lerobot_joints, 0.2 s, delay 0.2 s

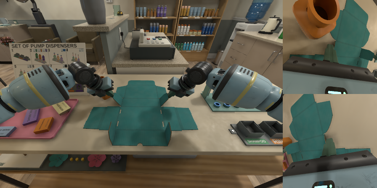R joints 117 35 -83 82 81 -61 52, 686 -146 853, 40 34 -85, -1 -93 -38, 0. L joints 115 36 -81 82 80 -61 50, 689 157 854, 42 -34 -84, 0 -93 38, 0. Torso joints 312. Base. Camera 229 0 1225, 78 0 -62, 0 -100 0
{"right_j1.pos": 116.9, "right_j2.pos": 34.9, "right_j3.pos": -82.6, "right_j4.pos": 81.5, "right_j5.pos": 80.7, "right_j6.pos": -61.4, "right_j7.pos": 52.4, "right_grip.pos": 0, "left_j1.pos": 115.5, "left_j2.pos": 36.0, "left_j3.pos": -80.6, "left_j4.pos": 81.8, "left_j5.pos": 79.7, "left_j6.pos": -61.4, "left_j7.pos": 50.4, "left_grip.pos": 0, "t1.pos": 312.0, "forward.pos": 0.0, "left.pos": 0.0, "turn_left.pos": 0.0}

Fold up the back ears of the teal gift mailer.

{"right_j1.pos": 119.0, "right_j2.pos": 27.7, "right_j3.pos": -85.1, "right_j4.pos": 79.5, "right_j5.pos": 76.6, "right_j6.pos": -64.1, "right_j7.pos": 58.0, "right_grip.pos": 0, "left_j1.pos": 118.0, "left_j2.pos": 29.1, "left_j3.pos": -83.7, "left_j4.pos": 79.8, "left_j5.pos": 76.3, "left_j6.pos": -63.6, "left_j7.pos": 56.0, "left_grip.pos": 0, "t1.pos": 313.2, "forward.pos": 0.0, "left.pos": 0.0, "turn_left.pos": 0.0}
